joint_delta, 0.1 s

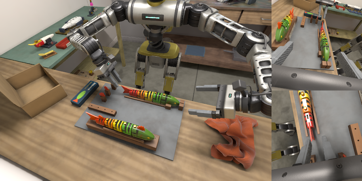R joints 69 41 -63 104 -89 81 -31, 445 -84 101, 2 47 -88, 100 -2 1, 26. L joints 80 52 -81 53 -28 96 -95, 508 276 165, -12 -92 -38, -99 13 0, 110. Torso joints 396. Base. Camera 899 217 595, -63 -29 -72, -34 94 -7

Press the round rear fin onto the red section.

R495547522477536515434500 L500500500499500500500500
